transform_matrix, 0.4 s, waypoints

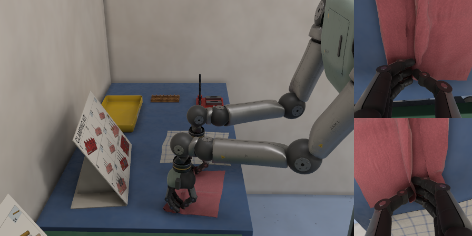R 542 -122 856, 4 -1 -100, 98 -19 4, 0, tips 0 -7 141, 23 6 144, 0 11 145, -23 7 144. L 584 89 856, 3 0 -100, -98 21 -3, 0, tips 0 8 142, 23 -6 144, 0 -9 145, -23 -6 144. Base. Camera 518 1167 1699, 6 -90 -43, -100 -6 -2
right matrix: 0.189 0.981 0.036 0.542 0.982 -0.189 -0.008 -0.122 -0.001 0.037 -0.999 0.856; gripper: 0.000; thumb: 0.000 -0.007 0.141; index: 0.023 0.006 0.144; middle: 0.000 0.011 0.145; ring: -0.023 0.007 0.144
left matrix: -0.211 -0.977 0.032 0.584 -0.978 0.211 -0.003 0.089 -0.004 -0.032 -0.999 0.856; gripper: 0.000; thumb: 0.000 0.008 0.142; index: 0.023 -0.006 0.144; middle: 0.000 -0.009 0.145; ring: -0.023 -0.006 0.144
base: 0.000 0.000 0.000

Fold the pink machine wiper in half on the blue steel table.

right matrix: 0.183 0.983 0.019 0.540 0.983 -0.183 -0.006 -0.122 -0.003 0.020 -1.000 0.856; thumb: 0.000 -0.002 0.139; middle: 0.000 0.006 0.144; ring: -0.023 0.006 0.144
left matrix: -0.202 -0.979 0.016 0.583 -0.979 0.202 0.003 0.090 -0.006 -0.016 -1.000 0.856; thumb: 0.000 0.003 0.140; index: 0.023 -0.004 0.144; middle: 0.000 -0.004 0.145; ring: -0.023 -0.004 0.144
